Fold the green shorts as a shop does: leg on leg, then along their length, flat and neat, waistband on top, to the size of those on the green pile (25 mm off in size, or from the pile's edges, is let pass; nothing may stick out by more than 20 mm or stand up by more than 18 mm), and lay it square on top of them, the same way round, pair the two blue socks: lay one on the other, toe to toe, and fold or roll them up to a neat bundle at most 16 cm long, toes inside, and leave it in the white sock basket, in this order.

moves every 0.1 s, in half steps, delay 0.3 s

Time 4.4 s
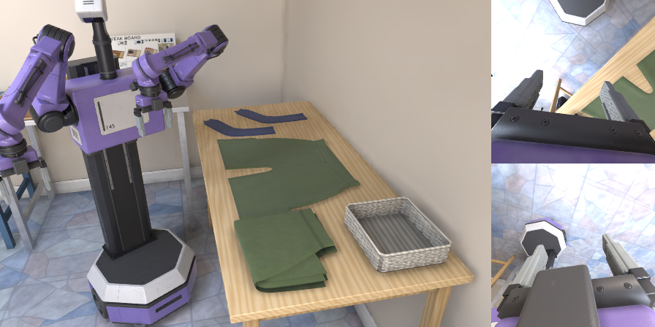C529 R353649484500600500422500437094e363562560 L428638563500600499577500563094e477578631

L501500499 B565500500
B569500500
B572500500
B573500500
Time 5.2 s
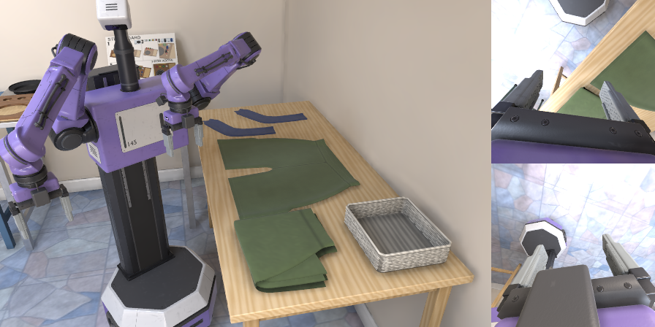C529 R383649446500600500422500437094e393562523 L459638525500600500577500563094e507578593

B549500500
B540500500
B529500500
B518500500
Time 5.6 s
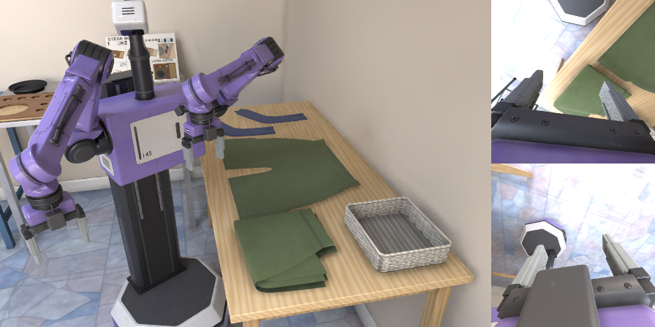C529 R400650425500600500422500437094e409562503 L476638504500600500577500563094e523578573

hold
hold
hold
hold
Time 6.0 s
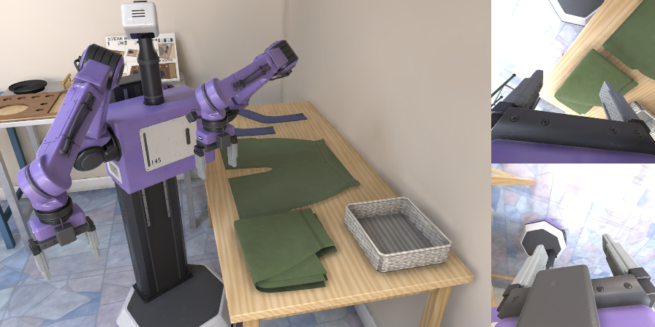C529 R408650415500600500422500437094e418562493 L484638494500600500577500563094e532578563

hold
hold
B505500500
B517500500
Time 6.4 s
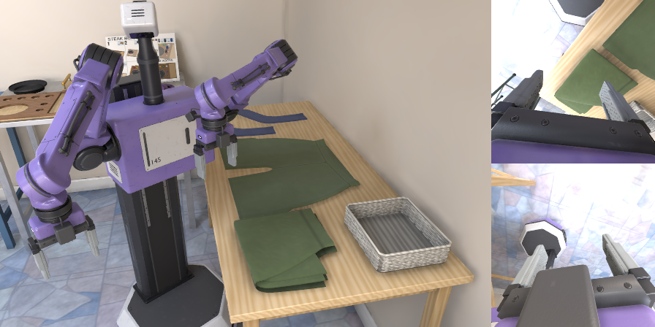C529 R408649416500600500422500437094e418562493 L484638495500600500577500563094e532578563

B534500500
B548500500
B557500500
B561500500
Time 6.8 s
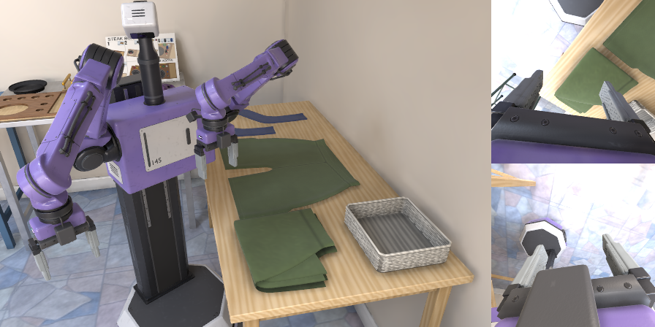C529 R409649415500600500422500437094e419562491 L484638493500600499577500563094e533578561

B561500500
B554500500
B543500500
B528500500
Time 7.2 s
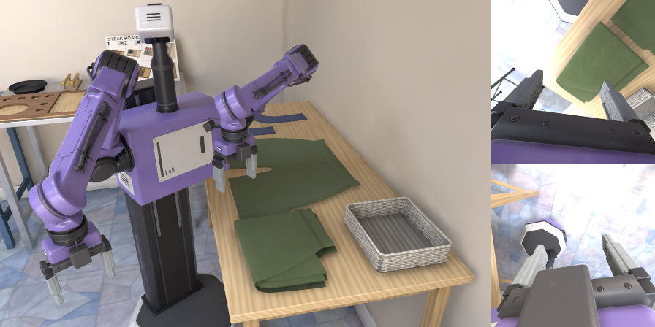C529 R423650397500600500422500437094e433562474 L499638475500600500577500563094e547578545

hold
B502500505
B498500515
B499500527
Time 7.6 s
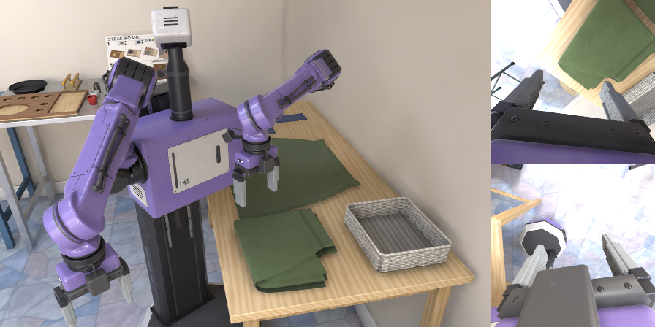C529 R435650382500600501422500437094e444562460 L511638461500600500577500563094e558578530

R506502497 B500500537
B501500546
R504500499 L503500500 B500500555
B500500564
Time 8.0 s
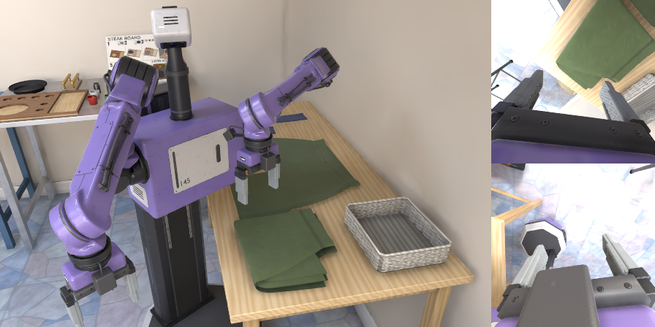C529 R439649383500600500425500434094e447562460 L512638464500600500575500566094e558578534

L500498506 B500500571
R503498503 B500500576
B500500580
B500500584
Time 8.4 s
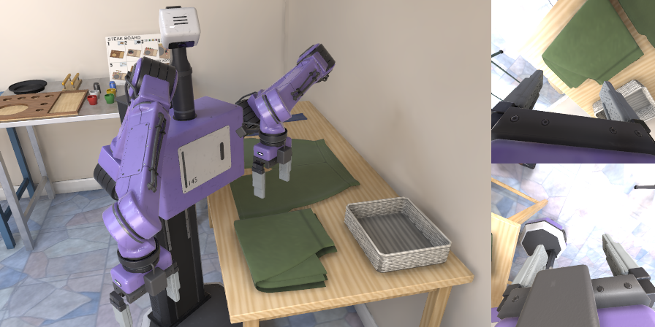C529 R461649382500600500435500424094e457562460 L522638473500600500565500576094e556578550

B500500587
B500500588
B500500587
R500500500 B500500585
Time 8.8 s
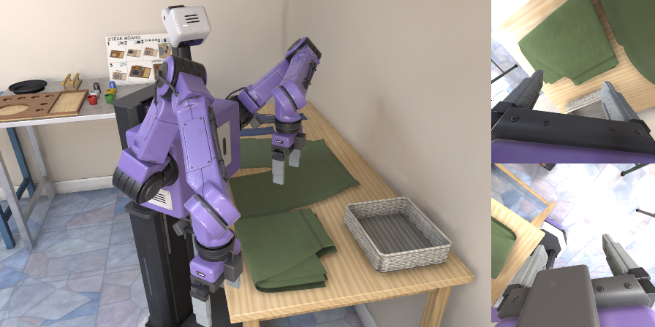C529 R494649388500600500453500412094e472562463 L532638490500600500546500589094e549578573

B500500582
B500500577
B500500571
B500500564
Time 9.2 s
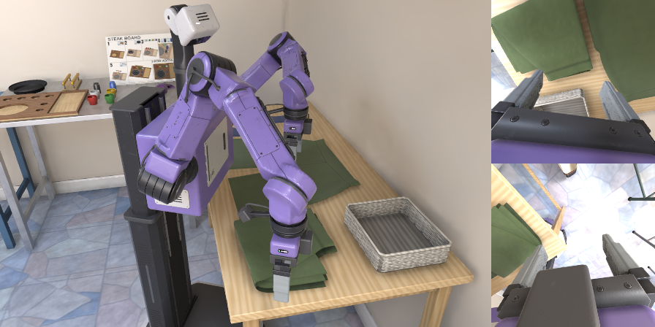C529 R527649403500600500476500403094e487562470 L539638511500600500524500597094e536578595

R499500499 B500500557
B500500548
R497500497 B500500538
L500500497 B500500527
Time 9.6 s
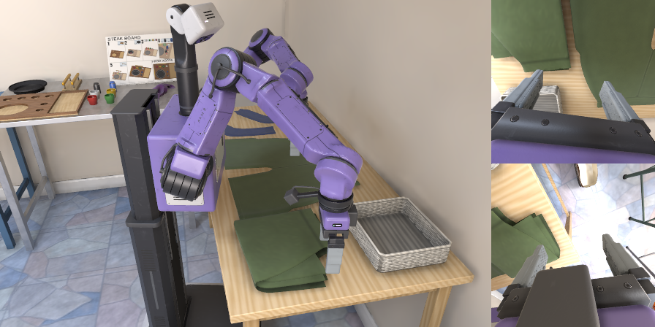C529 R550649421500600500496500400094e498562479 L541638530500600500503500600094e520578611

B500500517
R497500497
L500500497
hold
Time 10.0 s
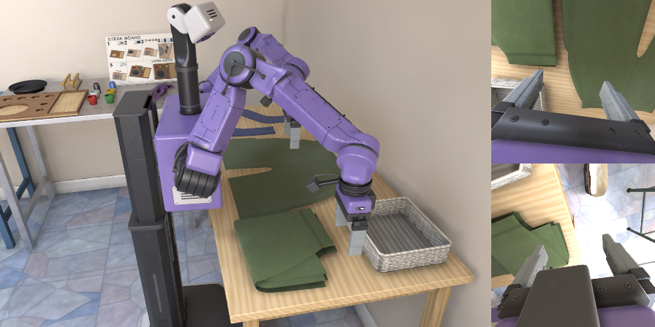C529 R562649433500600500508500400094e504562484 L540638540500600500492500600094e510578618

hold
hold
hold
B500500502
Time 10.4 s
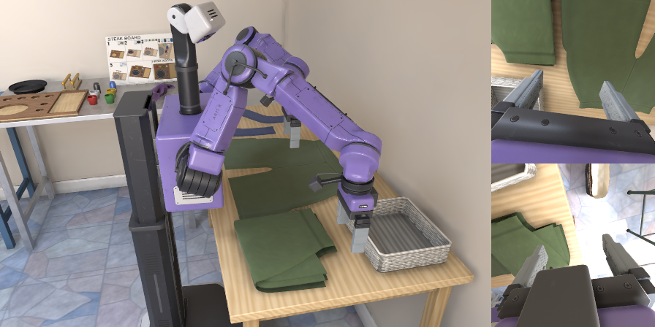C529 R563649434500600500509500400094e504562485 L540638541500600500491500600094e509578619

B500500509
B500500518
B500500528
L500500503 B500500537
R501500504 L500500503 B500500545
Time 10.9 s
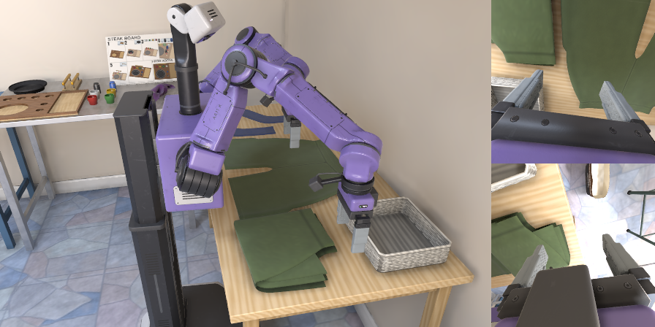C529 R563649434500600500510500400094e504562485 L540638541500600500490500600094e509578619

B500500553
B500500560
B500500567
R501498501 B500500572
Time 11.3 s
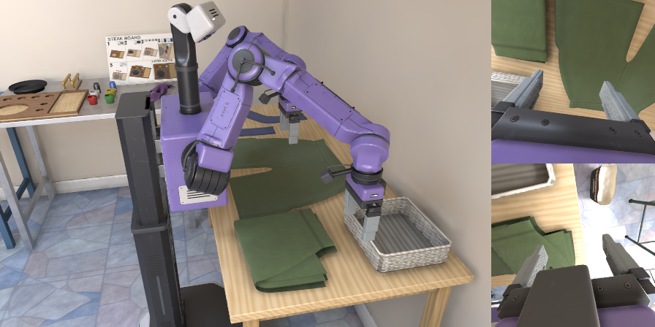C529 R572649446500600500519500402094e508562490 L538638550500600500481500598094e500578624

L499500501 B500500577
B500500582
R499500501 L499500501 B500500585
B500500587
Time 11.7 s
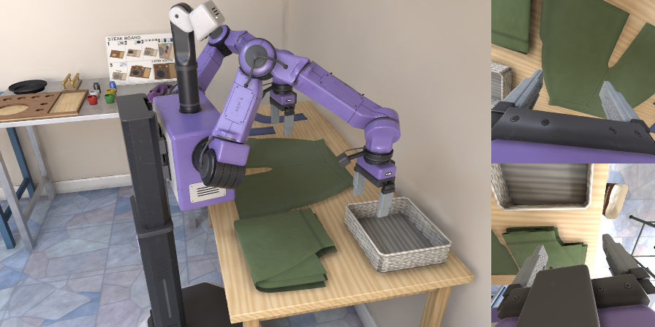C529 R585649469500600500536500407094e514562502 L533638565500600500463500593094e482578632

B500500589
B500500590
B500500589
B500500587
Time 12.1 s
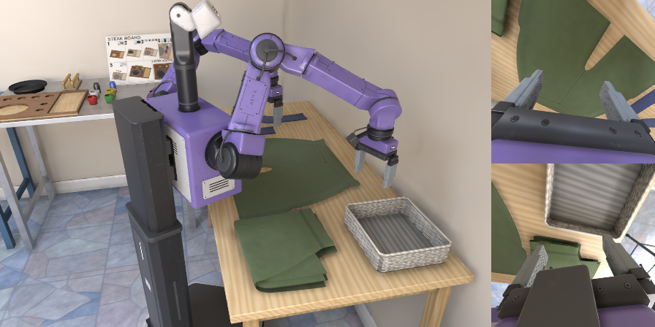C529 R595649502500600500557500418094e519562517 L522638583500600500443500582094e457578636

B500500585
B500500581
B500500576
B500500571
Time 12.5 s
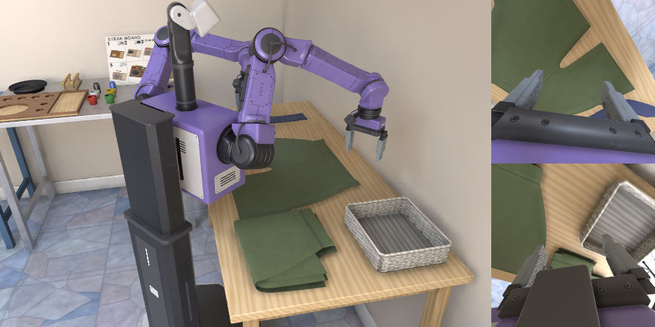C529 R597649539500600500576500434094e520562534 L506638599500600500424500565094e430578634

B500500565
B500500559
B500500551
R501500499 B500500543
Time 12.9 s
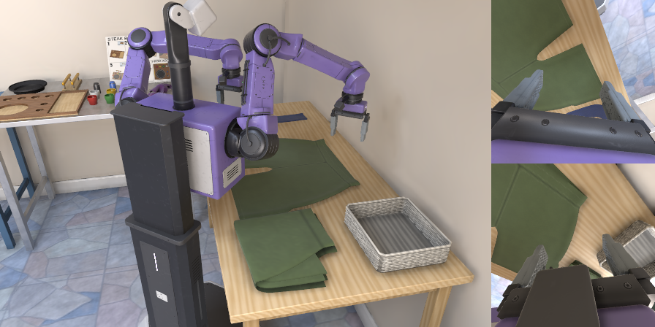C529 R591649570500600500588500452094e517562549 L490638610500600500412500547094e408578627

B500500534
R503500497 B500500525
L501500499 B500500516
R502500496 L503500497
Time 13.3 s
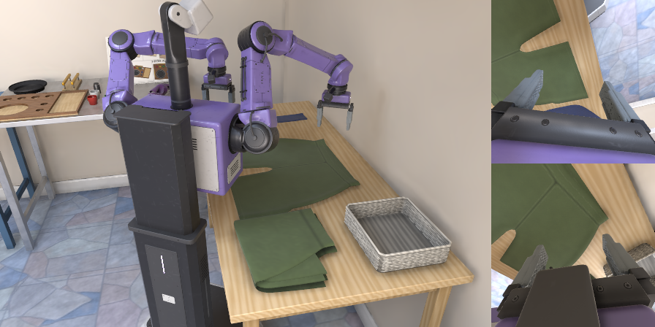C529 R584649591500600500594500466094e513562559 L477638615500600500406500534094e394578620

hold
hold
hold
hold
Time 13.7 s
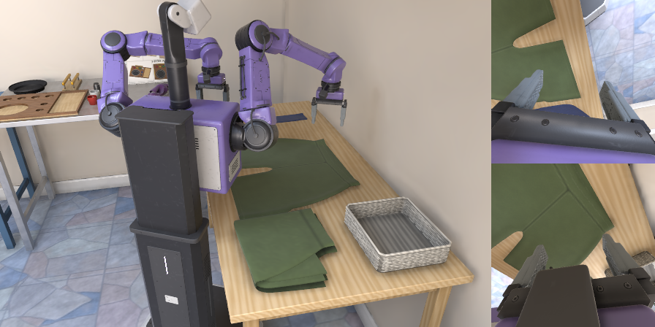C529 R580649597500600500596500471094e511562562 L473638616500600500404500529094e389578617

hold
R498500510500504500460 L501500507500492500460
R499500523500508500460 L501500516500484500460
R499502540500514500466 L502502528500472500460
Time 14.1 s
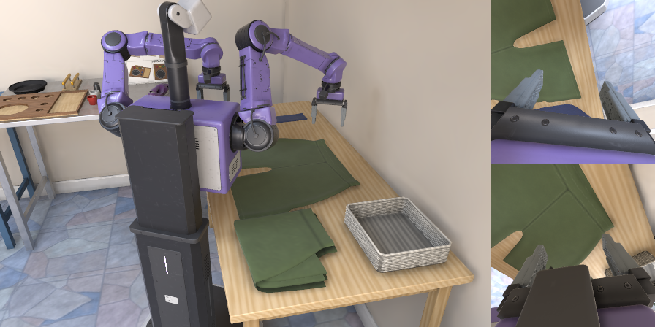C529 R581649597500600500596500471094e511562562 L473638615500600500404500529094e389578617

R498504551500520500500 L503504538500464500500
R498506557500524500500 L504506543500458500500
R496506558500524500500 L505510544500456500500
R498508557500524500500 L505512544500454500500
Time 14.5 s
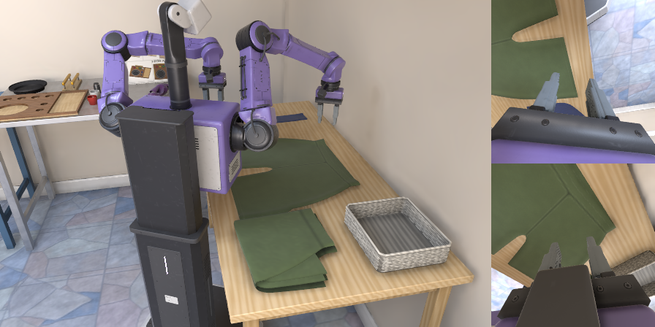C529 R581649601500600500594500466045e512563563 L473638618500600500402500519045e390578617

R498510557500524500500 L505514544500454500500
R499512555500524500500 L504516543500454500500
R498514554500524500500e519514521 L504518543501456499500
R500516552501524499500e521514519 L506520541501456499500
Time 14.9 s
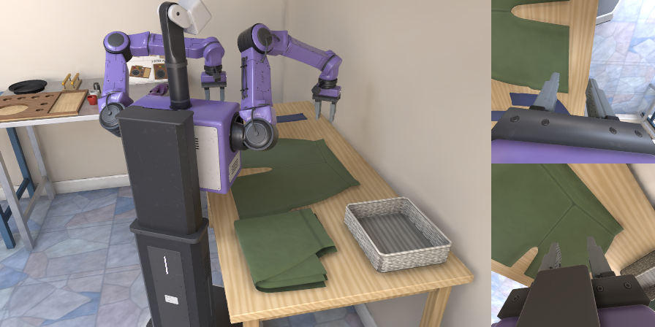C529 R580651610500600500588500453045e513566568 L474640626500600500400500494045e391579618

R498516551501524499500e519516521 L506524541500456500500
R498518551503524500500e513524526 L506526538500454500500
R500520550501524501500 L507528540500454500500
R500524550500524500500 L507530540500454500500
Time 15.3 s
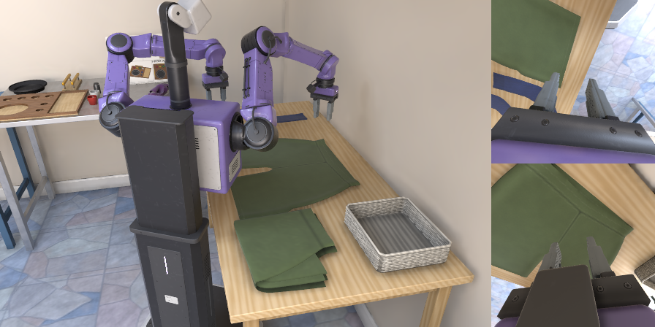C529 R580653619500600499581500441045e516569572 L475643633500600500405500468045e392580619

R500524547500524500500 L507532540500456500500
R500526547500524500500 L506534538500456500500
R500526544500524500500 L506536538501456499500
R500530544501524499500 L506538536501456499500
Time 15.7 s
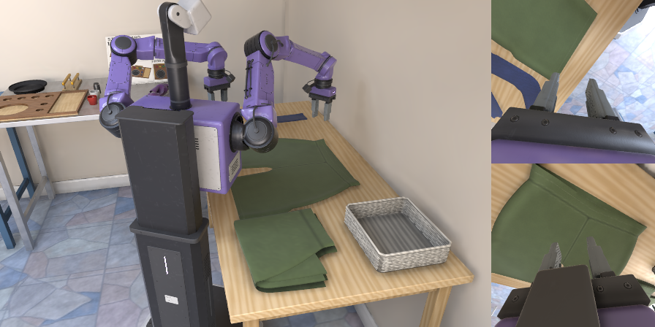C529 R579656627500600500572500430045e518573577 L476648639500600499417500444045e394583621

R500530544501524499500 L507540537500454500500
R501532543501524499500 L509542536500454500500
R501534543501524501500 L507542537500454500500
R501536540501524501500 L509546536500456500500
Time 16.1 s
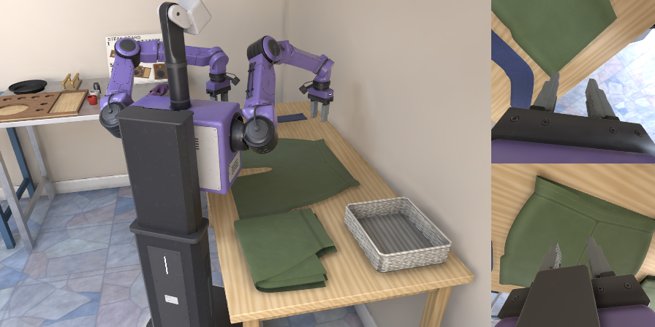C529 R579661635500600499561500421045e520578581 L477654646500600500434500425045e396586624

R500538538500524500500 L506548536500456500500
R500538538501524499500 L507550534500456500500
R500540538501526499500 L507550534503456500500
R500540538501524499500 L507552534503454500500
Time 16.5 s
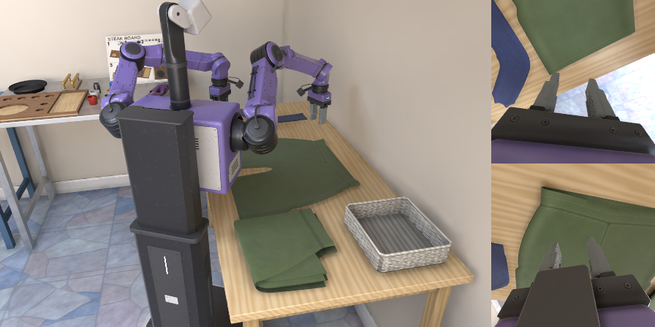C529 R579667642499600500549500413045e523584586 L478661652500600499456499410045e399590626

R501542537500524500500 L509554533501456499500
R503548535500522500500 L509560533500456500500
R502556534500522500500 L509568536500460500500e526534511
R502574534500520500500 L509588533500462500500
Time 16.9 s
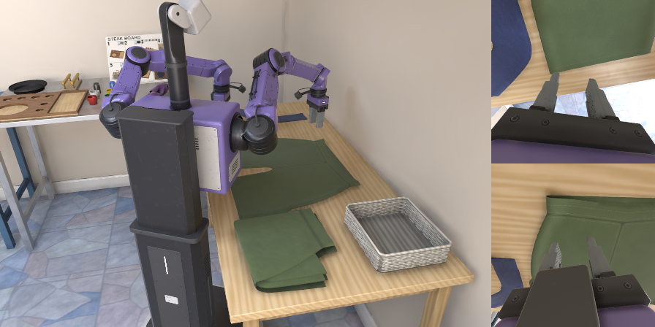C529 R579673648500600500537500407045e525590590 L479670658500600500481500402045e403594628

R502590531501518501500e519572523 L510602532501464499500
R503590524501516501500 L509602524501470499500
R502574517501512499500 L506584519501476499500
R501544510 L502552511
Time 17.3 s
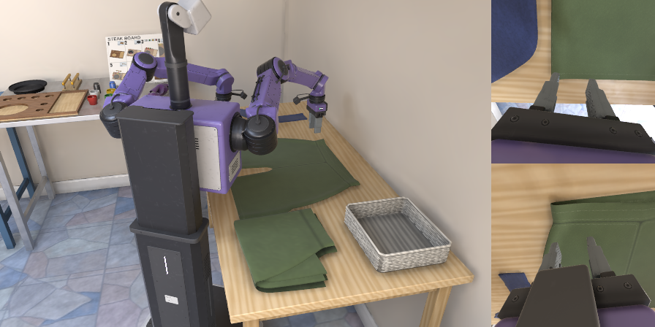C529 R579683654500600499525499403045e528599593 L480682663500600500505500400045e407600631

R498520504501502499500
hold
R500500500 L500500500500500500500
hold
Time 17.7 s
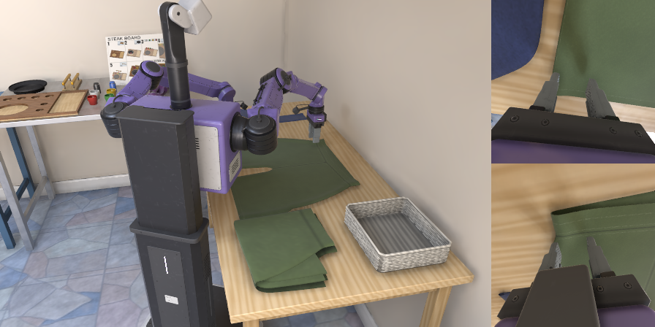C529 R580695657500600500518500402045e531609596 L481695667500600500518500402045e411609633

hold
hold
R500502500 L500502500
R500508500 L499508501
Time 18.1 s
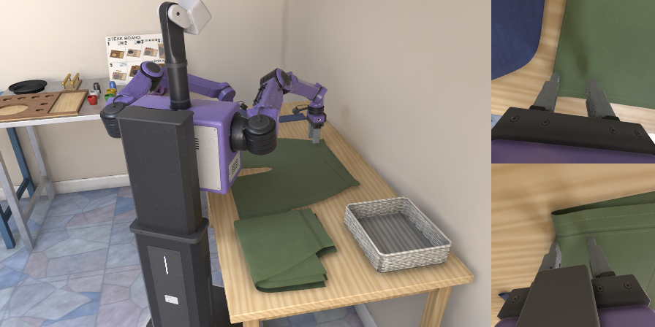C529 R580696657500600500518500402045e531609596 L481696667500600500518500402045e411610633

R499516501 L500514503
R500520503 L498520504
R500518503 L500518503
R500514503 L499514501
R500510500 L500510500
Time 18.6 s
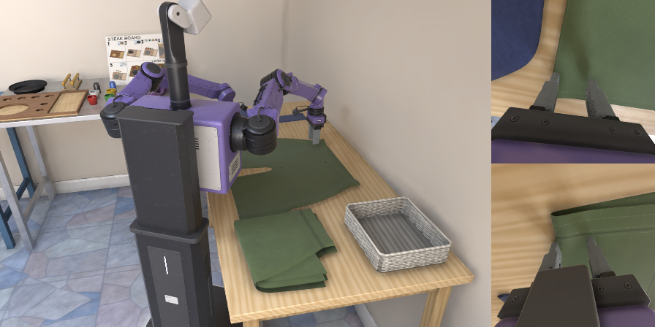C529 R580697657500600500518500402045e531610596 L481697667500600500518500402045e411611633

R499508499 L500508500
R499506499 L500508500
R500508500 L500506500
R500508500 L500506500
